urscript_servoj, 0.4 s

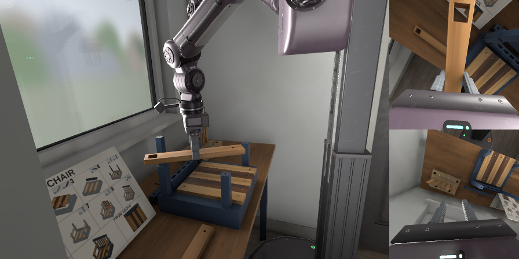R joints 135 38 -130 97 -77 33 126, 506 -239 574, 0 0 -100, -25 97 0, 40. L joints 84 71 -114 110 -63 -11 -31, 381 336 291, 0 0 -100, 39 -92 0, 42. Torso joints 945. Base. Camera 190 931 546, 29 -91 -29, -96 -28 -7
servoj([2.3604, 0.6549, -2.2725, 1.6934, -1.3409, 0.5734, 2.2062]) # right
rq_move(163) # right
servoj([1.4735, 1.2383, -1.9861, 1.9143, -1.0939, -0.1951, -0.5371]) # left
rq_move(159) # left
set_torso([0.945])
set_base([0.000, 0.000, 0.0000])

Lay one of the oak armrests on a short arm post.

servoj([2.3614, 0.6555, -2.2723, 1.6941, -1.3414, 0.5737, 2.2060]) # right
servoj([1.5598, 1.1113, -1.9648, 1.9463, -1.1897, -0.1489, -0.6568]) # left
rq_move(182) # left
set_base([0.000, 0.000, 0.0005])
